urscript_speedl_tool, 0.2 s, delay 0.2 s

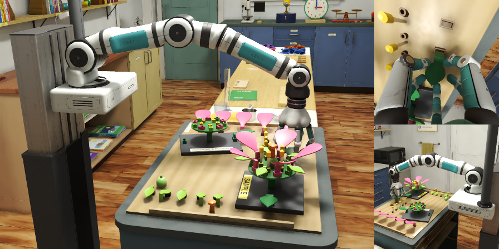R 335 571 1353, -5 100 -3, 58 1 -82, 52, tips 0 -34 147, 34 -10 147, 19 26 146, -21 30 146, -32 -10 146. Base. Camera 634, -1 33 94, 100 3 0

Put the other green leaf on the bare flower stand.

speedl(in_tool([-0.094, -0.113, -0.100, 0.02, 0.00, 0.41]), a=5)
rq_move(176)
set_thumb([0.000, 0.000, 0.000])
set_index([0.000, 0.000, 0.000])
set_middle([0.000, 0.000, 0.000])
set_ring([0.000, 0.000, 0.000])
set_little([0.000, 0.000, 0.000])
set_base([0.000, 0.000, 0.00])
